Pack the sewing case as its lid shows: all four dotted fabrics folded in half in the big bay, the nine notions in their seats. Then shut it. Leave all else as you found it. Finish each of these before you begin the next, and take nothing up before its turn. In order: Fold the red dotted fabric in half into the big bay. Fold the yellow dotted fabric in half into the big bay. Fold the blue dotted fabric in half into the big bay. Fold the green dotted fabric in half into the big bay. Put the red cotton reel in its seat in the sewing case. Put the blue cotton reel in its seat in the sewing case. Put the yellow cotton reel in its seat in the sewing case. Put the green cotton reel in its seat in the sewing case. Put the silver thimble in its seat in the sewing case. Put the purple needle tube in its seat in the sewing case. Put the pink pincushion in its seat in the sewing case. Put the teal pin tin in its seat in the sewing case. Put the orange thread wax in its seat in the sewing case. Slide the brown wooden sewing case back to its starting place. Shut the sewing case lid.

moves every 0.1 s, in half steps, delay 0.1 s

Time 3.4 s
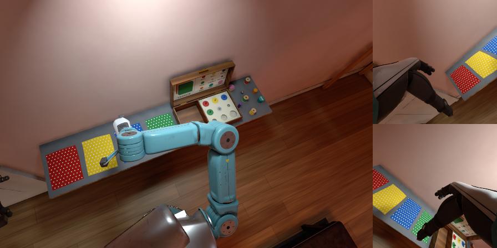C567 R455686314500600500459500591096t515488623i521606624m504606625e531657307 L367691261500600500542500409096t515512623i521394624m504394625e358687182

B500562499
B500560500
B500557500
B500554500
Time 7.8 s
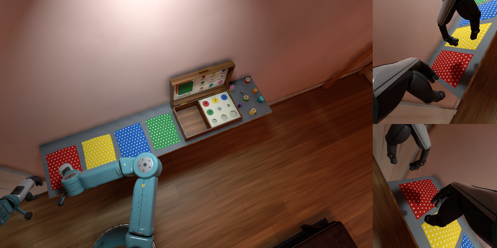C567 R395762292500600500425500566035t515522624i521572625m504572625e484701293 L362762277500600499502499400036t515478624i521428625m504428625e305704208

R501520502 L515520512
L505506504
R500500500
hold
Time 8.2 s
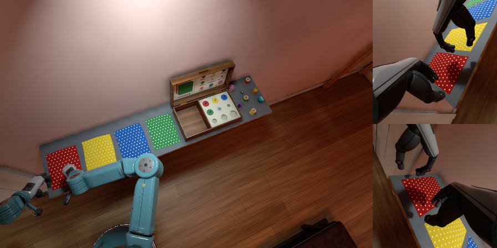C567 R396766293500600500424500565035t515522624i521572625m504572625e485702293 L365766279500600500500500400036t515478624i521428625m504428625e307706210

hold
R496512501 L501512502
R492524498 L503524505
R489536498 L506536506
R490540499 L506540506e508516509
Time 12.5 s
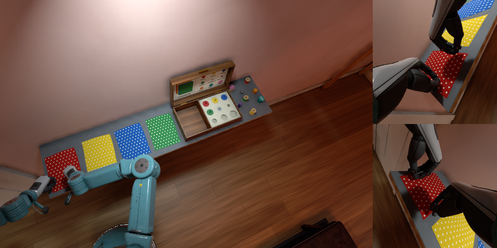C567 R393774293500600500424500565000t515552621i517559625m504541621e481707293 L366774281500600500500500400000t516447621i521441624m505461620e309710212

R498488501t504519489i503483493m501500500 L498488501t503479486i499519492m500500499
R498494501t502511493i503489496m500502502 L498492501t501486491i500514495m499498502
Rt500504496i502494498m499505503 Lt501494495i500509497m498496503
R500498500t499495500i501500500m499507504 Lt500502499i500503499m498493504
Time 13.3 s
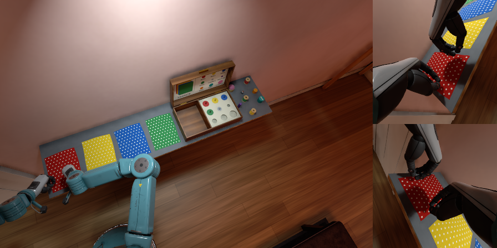C567 R393772294500600500424500565000t516545621i521561626m504548625e481705293 L366772281500600500500500400000t516453621i522438626m503452625e309709212

R528480506t498482503i500508501m500512501 L499490520500488500500t498526504i500485501m500474504
R543468507500496500500t499477502i500511500m500520501 L498486530500482500500t499533502i500480500m499469501e518488524
R553460508500494500500i500509500m500517500 L497484535500478500500t500526500i499484499m501477499
R556458509500492500500t500491500 L498486537500476500500m501488498
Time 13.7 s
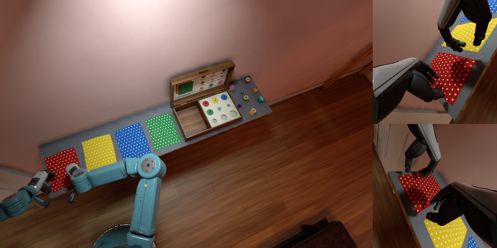C567 R401766295500600500422500562032t515523624i521571626m504567626e491701292 L365770287500600500512500401049t514485625i522420626m502422627e312708217

R555462507500492500500 L501490535500476500500
R552464506500494500500 L502494532500478500500t501501500m501498499
R551466505499494498500i500499499m500501500 L505498530500482500500
R548466504499492498500t500501500 L509502528500482500500i500501500
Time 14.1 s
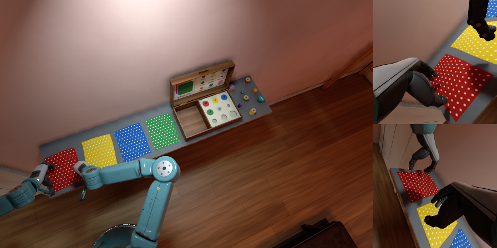C567 R412758296500600501419500558037t515520624i521573626m504572625e504696289 L366768294501600500527500404058t515490624i521417626m504418625e317708222

R547470502500492500500 L510506527501482502500
R546472501500492500500t501501501 L514510524501484502500
R545472499500492500500 L515516523500484500500
R543474496499492498500 L514518522500486500500
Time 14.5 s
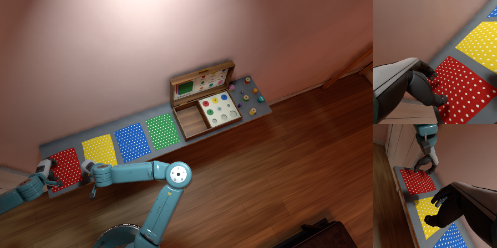C567 R421753297500600501416499554036t515521624i521572625m504572625e513695285 L368770299500600500538500407057t515489624i521417626m504418625e322709226

R541476497499494498500 L512520518500488500500
R539480498 L509520513
R536482500500498500500 L506520508500496500500
R533484500 L502520503
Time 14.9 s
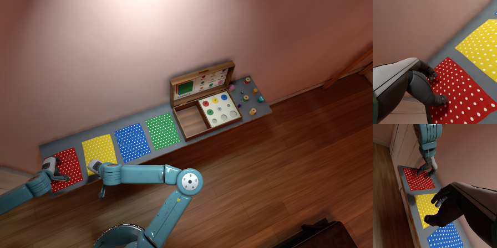C567 R430747296500600500414500551036t515521625i521572625m504572625e524694278 L370774302500600499545499410057t515489624i521417626m504418625e328713230

R531486499 L502518499
R523490499 L500514500e500502500
R516494499 L500510500e501498502
R507496500 L498506501
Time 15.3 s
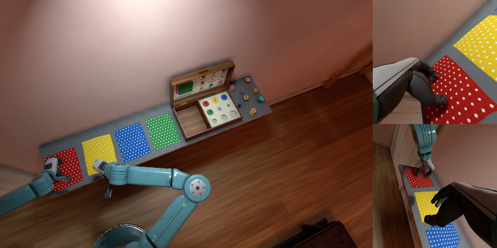C567 R435745296500600500414500550036t515521625i521572625m504572625e529694274 L371778302500600500545499411057t515489624i521417626m504418625e329714231

hold
hold
hold
L500504500
L500508500
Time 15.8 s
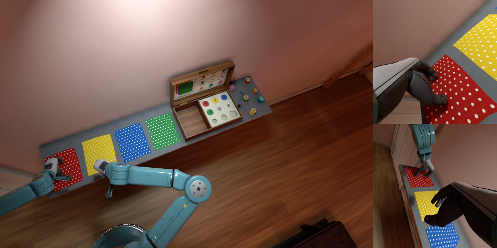C567 R435745296500600500414500551036t515521625i521572625m504572625e529694274 L371778302500600500545499411057t515489624i521417626m504418625e329714231

L502510499
L502508499
hold
L500504500
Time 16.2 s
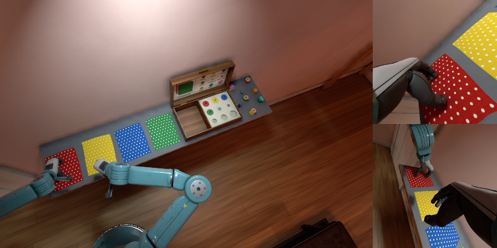C567 R435745296500600500414500551036t515521625i521572625m504572625e529694274 L371779302500600500545500411057t515489624i521417626m504418625e329715231

hold
L500502500500500500500
hold
L500504500t500494500i500505500m500505500
L500504500503500501500
Li500505500
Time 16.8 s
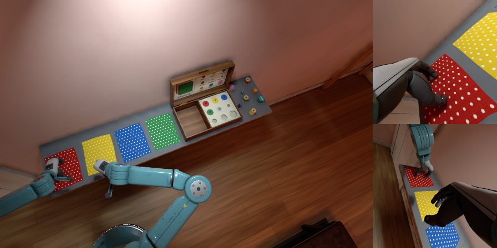C567 R435745296500600500414500551036t515521625i521572625m504572625e529694274 L371780302500600501545501411051t515487624i521420626m504421625e329715231

L499504498501500502500t500495500i500505500m500505500
Li500505500
Li500505500m500504500
Lt500495500i500506500m500504500
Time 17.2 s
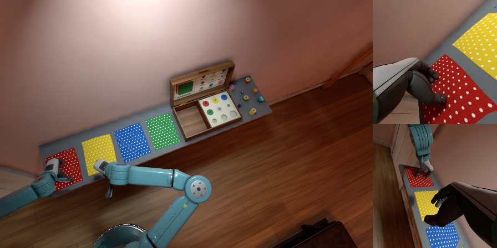C567 R435745296500600500414500551036t515521625i521572625m504572625e529694274 L371779302499600501545501410044t515485624i521427626m504426625e329715231

Li500506500m500504500
Lt500495500i500506500m500504500
Lt500494500i500506500m500504500
Li500506500m500504500
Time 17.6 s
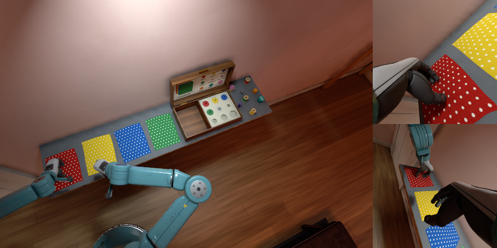C567 R435745296500600500414500551036t515521625i521572625m504572625e529694274 L371779302500600501545501410037t515485625i521434626m504431625e329715231

L498506501t500494500i500506500m500504501
Lt500493500i500507500m500504501
Lt501497500i500507500m500505500
Li500507499m500506499
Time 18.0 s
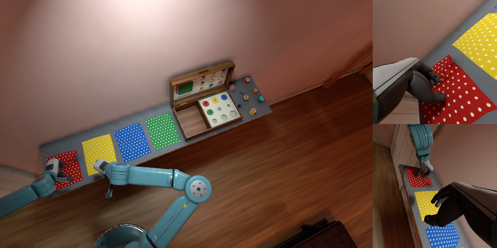C567 R435745296500600500414500551036t515521625i521572625m504572625e529694274 L371779302500600501545501411029t514483625i521441626m504436626e329715231

Li500508499m500506499
Li500507500m500505500
Li500505500m500504501
Li500506498m500505500
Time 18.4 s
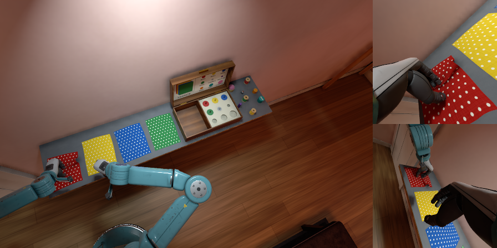C567 R435745296500600500414500551036t515521625i521572625m504572625e529694274 L371779302499600501545501410022t515483625i521448626m504443626e329715231

Lm500506500
Li500503499m500506499
Lm500506500
Lt501494500i500499501m500503500
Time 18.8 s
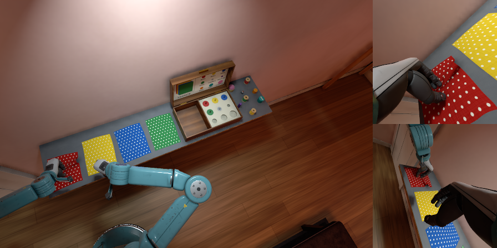C567 R435745296500600500414500551036t515521625i521572625m504572625e529694274 L371779302499600501545501410016t515483625i521453624m504450625e329715231

Lt501486498i499502499m500502499
Lt502478496i499507497m500504497
Lt502474494i499511495m501507497
hold
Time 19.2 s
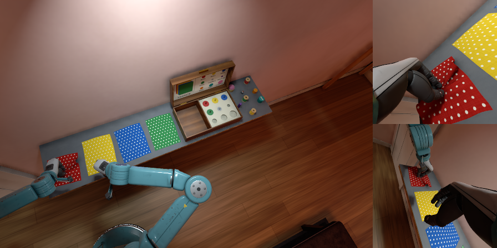C567 R435745296500600500414500551036t515521625i521572625m504572625e529694274 L371780302499600501545501410000t516469623i520459622m504453624e329715231

Lt501485496m500505499
hold
Lt503485496
hold
